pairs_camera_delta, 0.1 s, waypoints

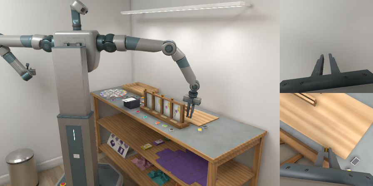R 387 180 1829, -7 92 39, 85 26 -46, 17. L -1047 -224 2201, -36 -31 88, 93 -12 34, 22. Base. Camera 774, -2 -96 -30

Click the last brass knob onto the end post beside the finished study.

R: position x=+2 y=-2 z=+9 rotation rx=+6.3 ry=-10.4 rz=-5.8 grip=-17 | L: position x=+1 y=-1 z=+0 rotation rx=-0.3 ry=+0.1 rz=-0.2 | base forward=+0 left=+0 turn_left=+0.0
